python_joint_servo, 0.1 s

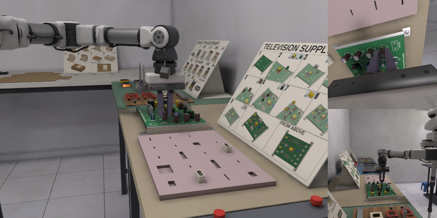R joints -78 90 92 110 91 89 46, 672 187 56, 0 0 -100, -98 -21 0, 14. Torso joints 612. Base. Camera 659 -623 279, 1 97 -25, 100 -1 0
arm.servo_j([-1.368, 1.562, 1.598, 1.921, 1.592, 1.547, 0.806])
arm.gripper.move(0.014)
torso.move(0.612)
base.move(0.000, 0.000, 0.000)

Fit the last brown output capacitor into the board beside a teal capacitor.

arm.servo_j([-1.373, 1.556, 1.599, 1.919, 1.591, 1.542, 0.814])
arm.gripper.move(0.000)
